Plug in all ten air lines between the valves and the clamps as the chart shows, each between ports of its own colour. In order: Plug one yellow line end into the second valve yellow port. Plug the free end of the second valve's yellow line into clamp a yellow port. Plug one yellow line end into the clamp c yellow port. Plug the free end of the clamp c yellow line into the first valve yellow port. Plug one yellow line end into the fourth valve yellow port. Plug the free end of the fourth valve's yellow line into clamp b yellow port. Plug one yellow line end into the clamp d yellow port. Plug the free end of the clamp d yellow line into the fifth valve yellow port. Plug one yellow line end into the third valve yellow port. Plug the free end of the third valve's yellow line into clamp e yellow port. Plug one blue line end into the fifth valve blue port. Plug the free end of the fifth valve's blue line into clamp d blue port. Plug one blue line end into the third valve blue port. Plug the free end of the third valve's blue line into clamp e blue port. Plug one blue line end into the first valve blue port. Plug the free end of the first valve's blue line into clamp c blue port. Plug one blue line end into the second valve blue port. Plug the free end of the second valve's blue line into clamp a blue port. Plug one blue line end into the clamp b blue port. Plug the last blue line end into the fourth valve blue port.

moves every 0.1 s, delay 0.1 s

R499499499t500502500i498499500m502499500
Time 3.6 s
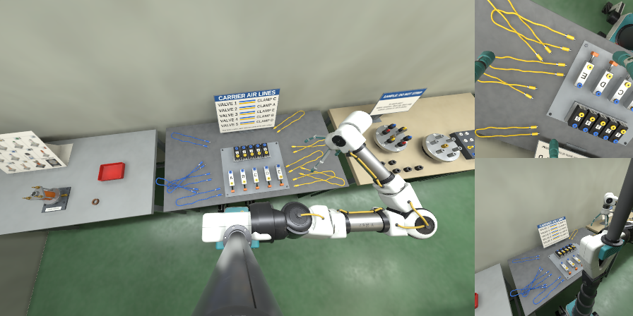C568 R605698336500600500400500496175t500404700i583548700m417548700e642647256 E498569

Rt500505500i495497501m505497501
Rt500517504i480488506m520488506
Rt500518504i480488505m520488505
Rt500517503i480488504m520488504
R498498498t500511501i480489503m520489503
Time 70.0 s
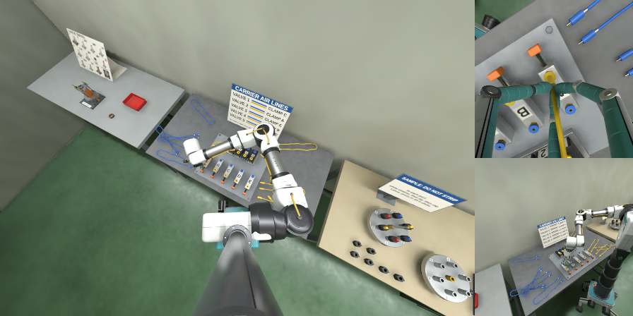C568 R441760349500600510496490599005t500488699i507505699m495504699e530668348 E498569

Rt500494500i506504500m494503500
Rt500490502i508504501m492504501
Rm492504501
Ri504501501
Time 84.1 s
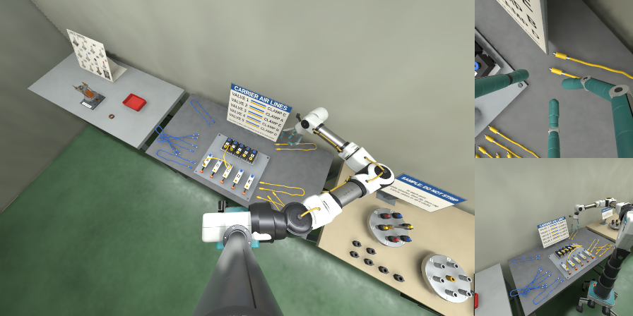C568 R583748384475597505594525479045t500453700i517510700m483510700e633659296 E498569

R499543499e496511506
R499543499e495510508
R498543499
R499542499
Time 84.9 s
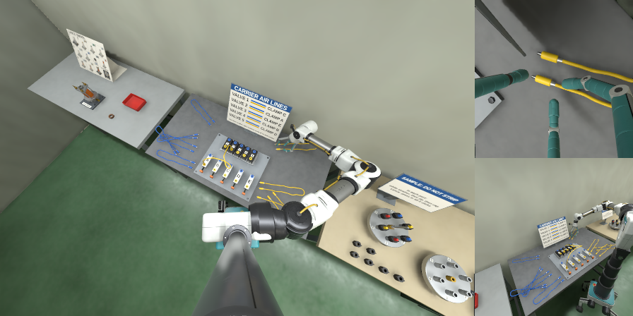C568 R583775384475597505594525479045t500453700i517510700m483510700e630666300 E498569

hold
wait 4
R499497499
hold
hold
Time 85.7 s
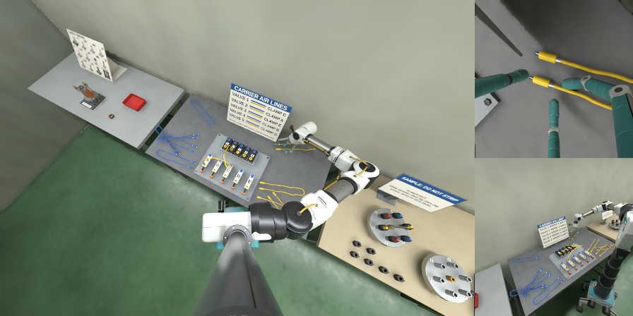C568 R583776384475597505594525479045t500453700i517510700m483510700e629667300 E498569

hold
Ri497498500m504498500
hold
Rm503498500
hold
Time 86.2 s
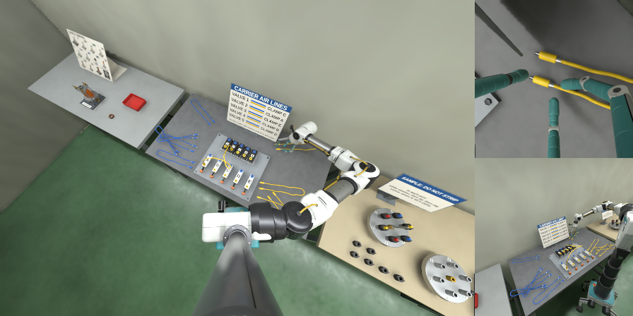C568 R583776384475597505594525479041t500453700i515509700m486508700e629667300 E498569

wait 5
R498504498501497500500
R497509498501495501500
R497512498500495501500
R498511499
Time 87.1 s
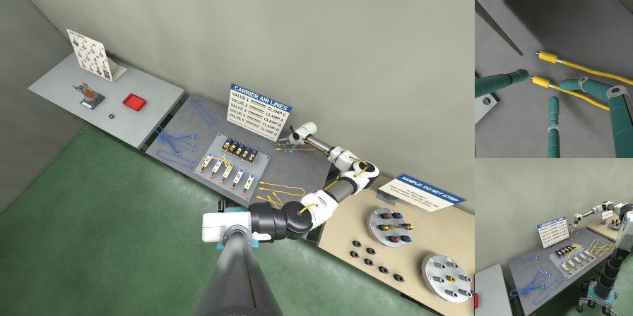C568 R583777384475597505595526482039t500453700i514508700m487508700e629668301 E498569

R498510499500499500500
R499509498
hold
R499502499
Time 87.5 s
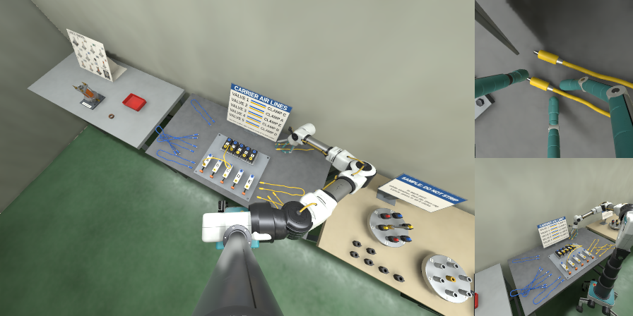C568 R582781383474597504595526484039t500453700i513508700m487508700e628670302 E498569

Rt500500499
Rm500501500
Rm501502500
Ri492496499m508497499
hold
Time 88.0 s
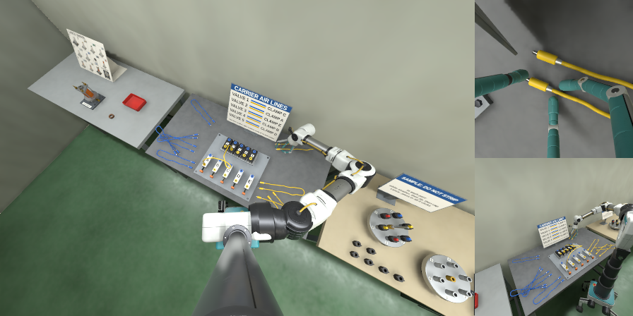C568 R583782384474597505595526484038t500453699i513507699m487507699e628670302 E498569

Ri495498499m504498500
Ri501501501m498502501
Ri502501502m496502502
Ri503500502m495502502
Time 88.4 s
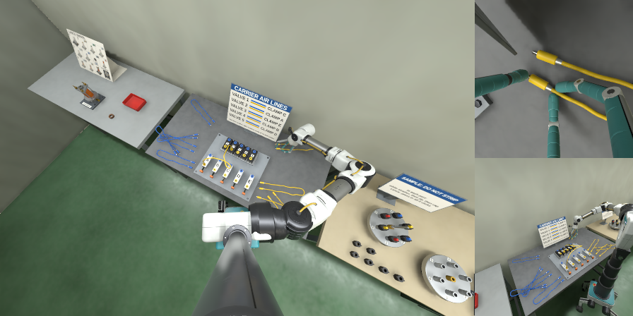C568 R582782384474597505595526484031t500453699i508505699m491505699e628670302 E498569

Ri504500502m494502502
hold
hold
hold
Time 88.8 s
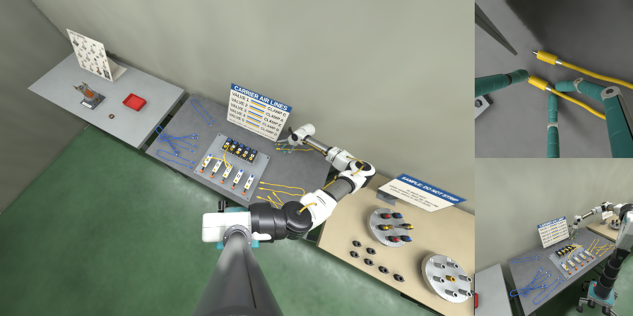C568 R583782384474597505595526484033t500453699i510504700m489505700e628670302 E498569

R499495492500498500500
R500490484500496500500
R501490473500493500500
R501492465500491500500m501500500
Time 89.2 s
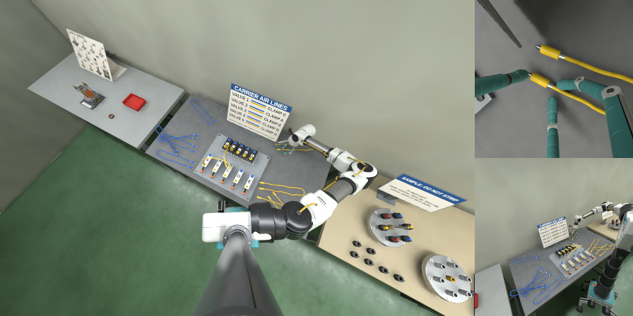C568 R583780379474597504596526488038t500453699i512504701m485507701e630669298 E498569

R500496461499489500500m501500500
R500498471499492500500
hold
hold
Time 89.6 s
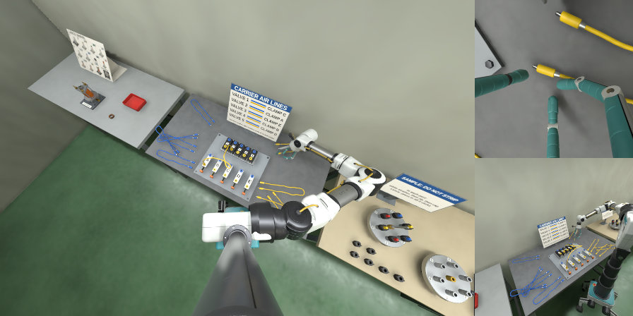C568 R583779369474597501597526497037t500453699i512505701m486507701e633667293 E498569

hold
Ri503505499m497503499
hold
Ri504504499m497503499
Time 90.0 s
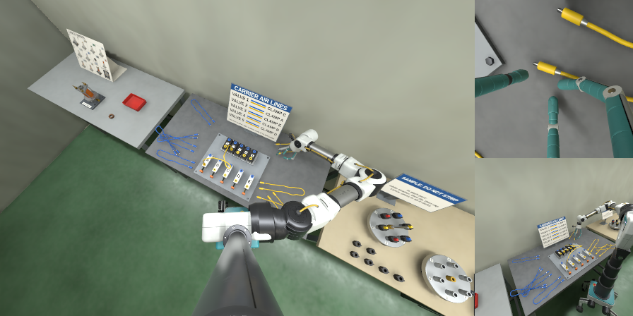C568 R583779369474597500596526497040t500453699i513507701m485508700e633667293 E498569

Ri503502499
hold
hold
hold
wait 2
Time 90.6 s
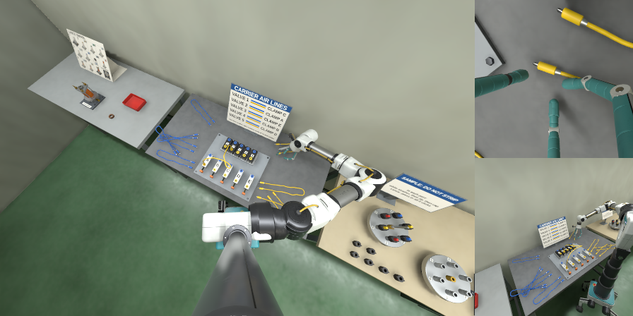C568 R583779369474597500596526497045t500453699i517510699m483510700e633667293 E498569

R499492499
R499486500500500499500
R499483505500500496500
R498485509500500492500
R497489514500500489500
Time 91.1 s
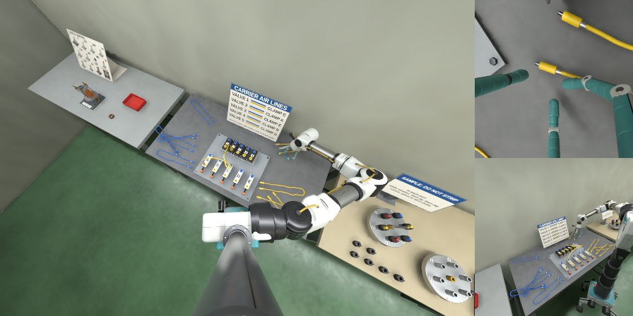C568 R583776370475597500597525497045t500453699i517510699m483510700e633666292 E498569

R497492517500500488500
R498494517500500488500
R498495514500500489500
R498496509
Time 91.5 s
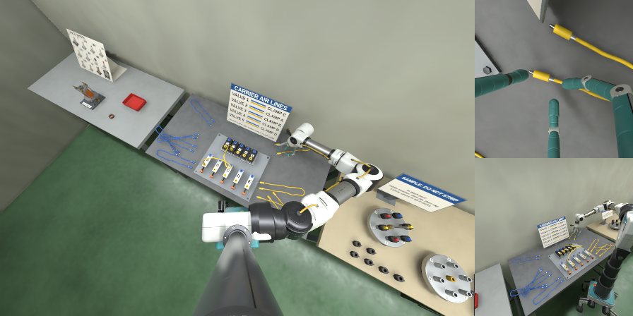C568 R584773376489599500599510497045t500453699i517510699m483510700e630667300 E498569

hold
hold
hold
R499502498500497499500
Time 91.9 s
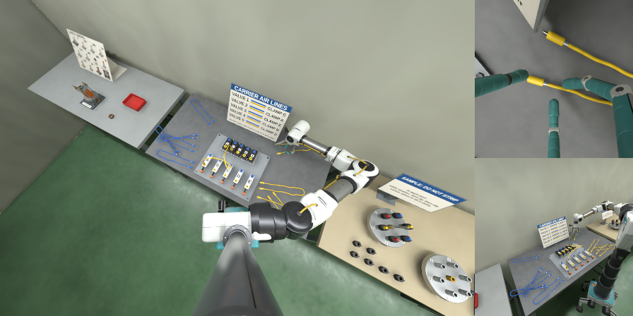C568 R584773378494600500600506497045t500453699i517510699m483510700e629667302 E498569

R499505497500494499500
R498509496500491499500
R498510496500489499500
R497511496500488499500
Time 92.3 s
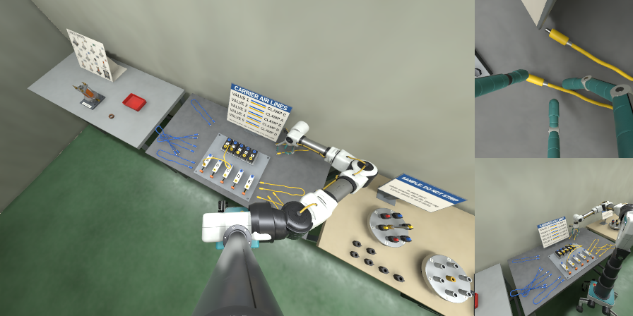C568 R584776377495600499600505506045t500453699i517510699m483510700e628668302 E498569

R497511496500489499500
R497511496501490499500
R498509496501491499500
R497507497
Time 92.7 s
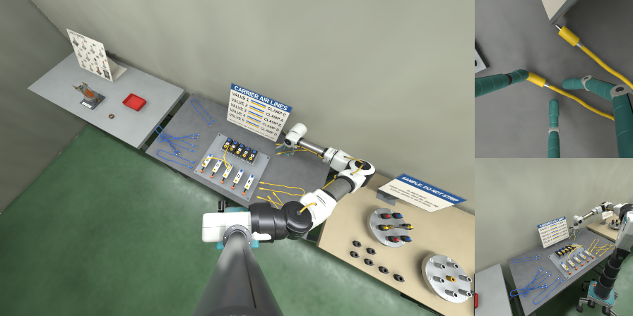C568 R583780376496600499598504519045t500453699i517510699m483510700e627670303 E498569

R497505498500497499500
R498503499
Rt500500501
hold
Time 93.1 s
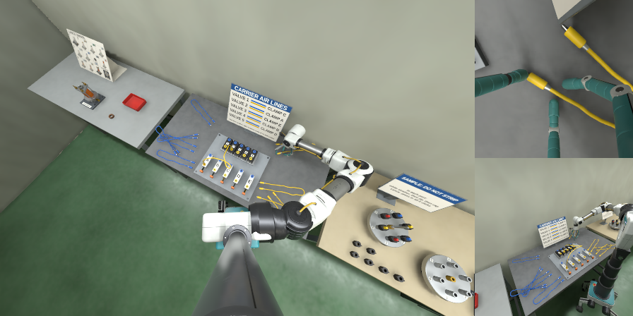C568 R583781376497600499598503521046t500452699i517510699m483510700e627671303 E498569

Rt500502501
Rt500503501
Rt500504500
Ri495497501m505497501
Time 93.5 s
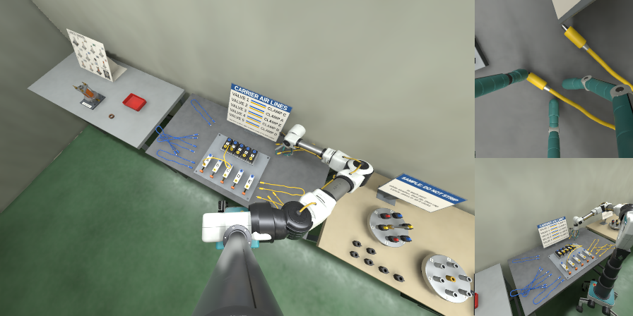C568 R583781376497600499598504521045t500453700i517510699m483510700e627671304 E498569

Rt500504498
Ri495497501m506496500
R500500498t500501498i493496499m508496499
Rt500497500i493496499m507496499
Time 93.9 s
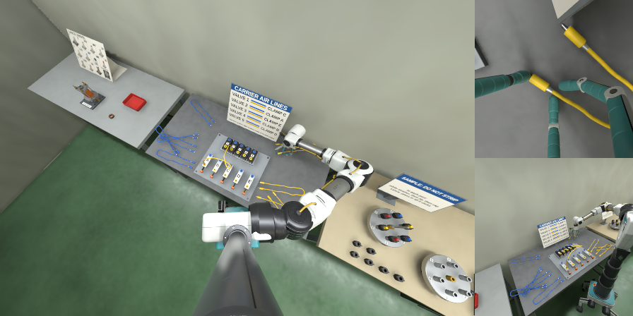C568 R583781376497600499598503521032t500456698i511506700m490506700e627671303 E498569

Rt500494501
Rt500496502
Rt500499502
Rt500502502
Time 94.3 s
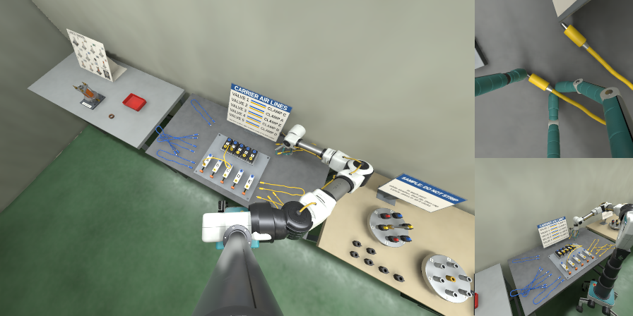C568 R583781376497600499598503521032t500451700i508504700m492504700e627671303 E498569

Rt500505501
Rt500506500
Rt500508498
Rt500505498
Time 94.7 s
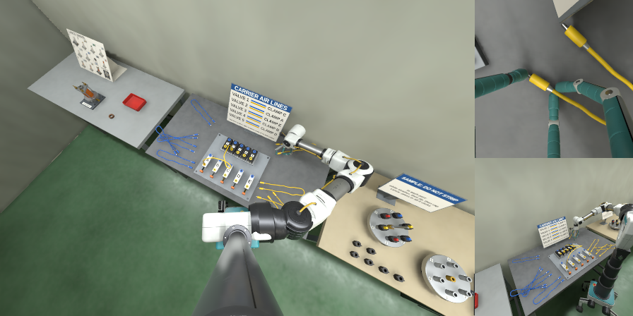C568 R583781376497600499598503521030t500454700i508505700m492505700e627671303 E498569

Rt500503498
Rt500500499i505503499m495503499
Rt500499500
Rt500497501i505503499m495503499
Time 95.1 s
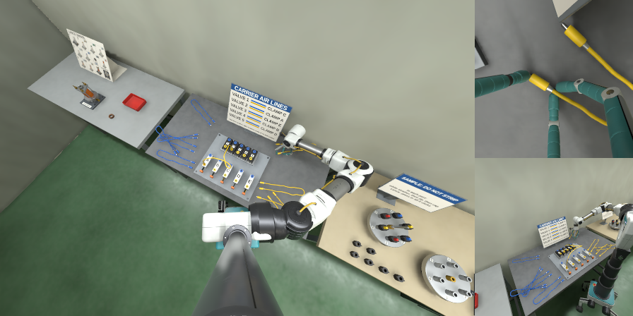C568 R583781376497600499598503521032t500455698i510506699m490506700e627671303 E498569

Rt500497502i506503500m494504500
Rt500499502m495503500
Rt500500502
Rt500501501
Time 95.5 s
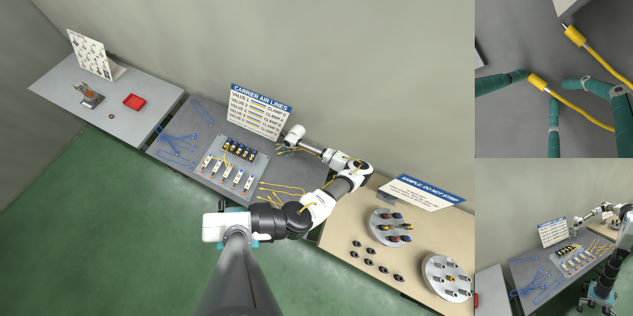C568 R583781376497600499598503521045t500453701i517510699m483510699e627671303 E498569

Rt500502499
Rt500502498
Rt500500498
Rt500500498
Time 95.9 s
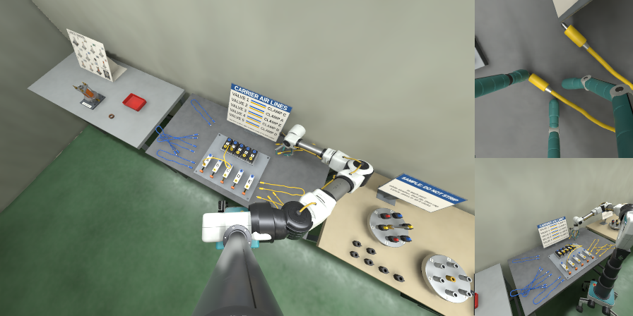C568 R583781376497600499598503521044t500454699i517510699m483510699e627671303 E498569

Rt500500499
hold
Rt500500502
R499498499t500503502
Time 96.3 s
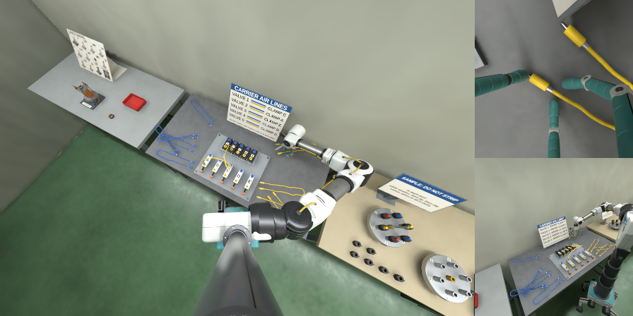C568 R583781376497600499598503521045t500453698i517510699m483510699e627671303 E498569

R499495499t500503502
R499491500t500503502
R500488500t500501501
R499487500t500498500
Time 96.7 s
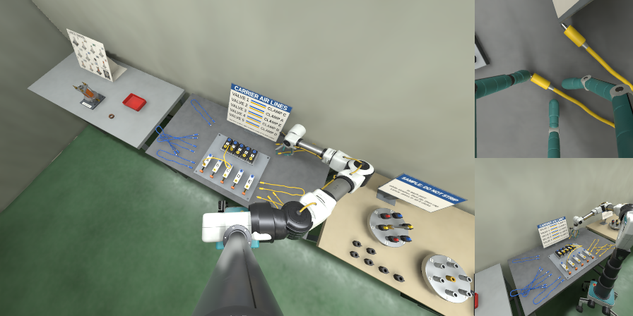C568 R583779376497600499598503521043t500456701i517510699m483510699e627670303 E498569

R499490499501499500500t500497499e502494499
Rt500498499
Rt500499499
hold
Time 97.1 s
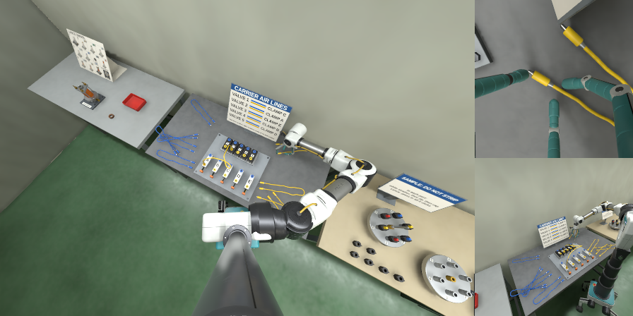C568 R583777376497600500598503522045t500454700i517510699m483510699e628668303 E498569

hold
R500502499500502500500
R501506499500504500500
R502508499499506500500
R501508499499505501500
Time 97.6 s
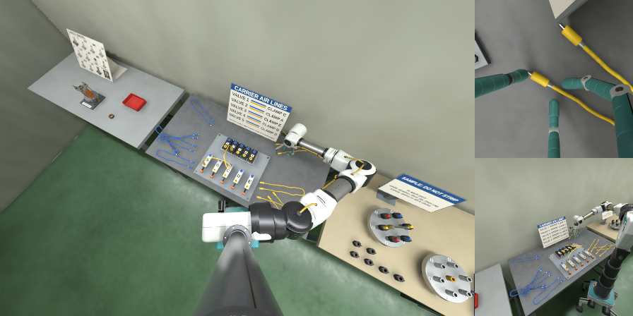C568 R584779376497600499598503518045t500453700i517510699m483510699e628669303 E498569

R500506499
R499505498
hold
hold
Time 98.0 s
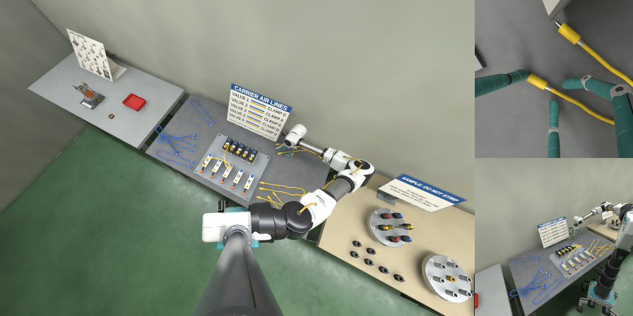C568 R584781376496600499599504516045t500453700i517510699m483510699e627670303 E498569

R499500499
Rt500501500
hold
hold
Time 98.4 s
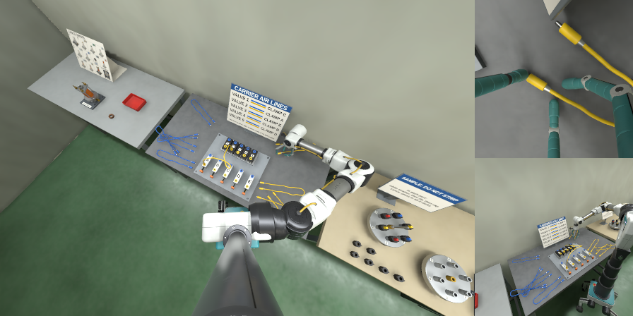C568 R584781376496600499599505516045t500453700i517510699m483510699e627670303 E498569

Ri495497501m504497501
Rt500502499
Rt500502500i495497501m505497501
Ri493496500m507496500
Ri493496499m507496499
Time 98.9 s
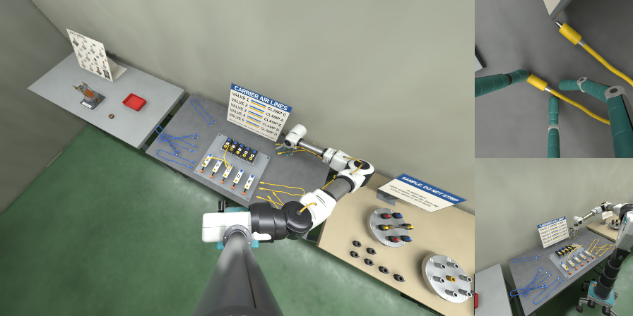C568 R584781376496600499599505516037t500453699i512507701m488507700e627670303 E498569

Rt500501501m506497499
hold
Rt500501501
Rt500501500
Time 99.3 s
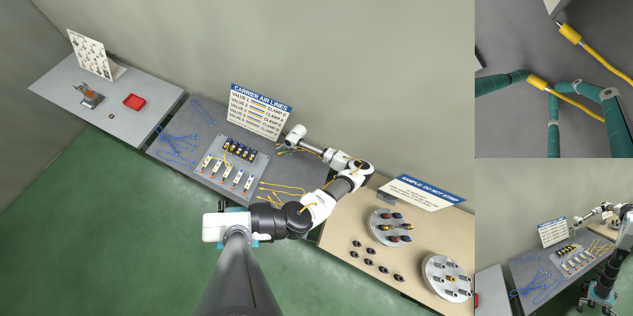C568 R584781376496600499599505516030t500453700i507504700m492504700e627670303 E498569

Rt500501499
Rt500501498
hold
Rt500502499
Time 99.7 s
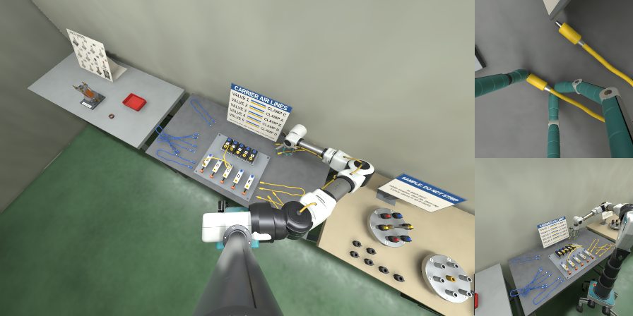C568 R584781376496600499599505516030t500453699i507503700m493504700e627670303 E498569

Rt500502500
Rt500502502
R499499499501500499500t500503502
R499499499501501498500t500503502
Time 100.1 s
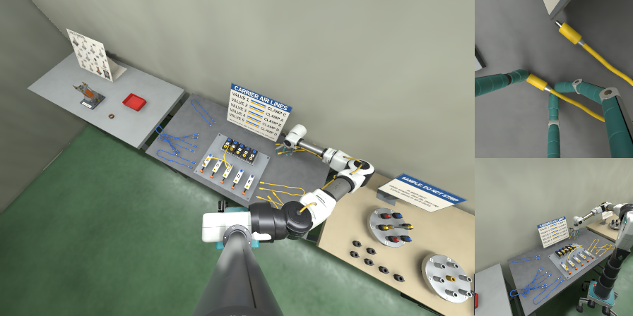C568 R584781376496600499599504516030t500453699i507504700m493504700e627670303 E498569

R499500498501501497500
R499500498501500497500
Rt500502499
Rt500502498
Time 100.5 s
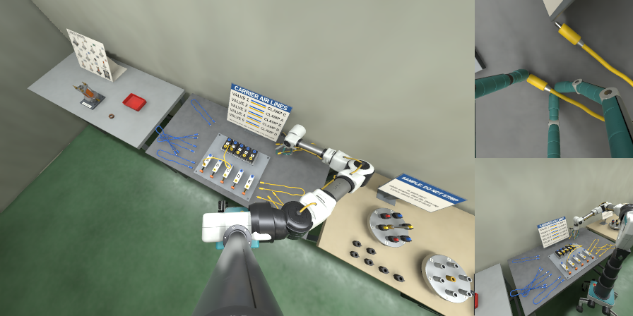C568 R584781376498600500599502515029t500453701i507504700m493504700e628670303 E498569

Rt500500498
Rt500500498
Rt500500499
Rt500500501
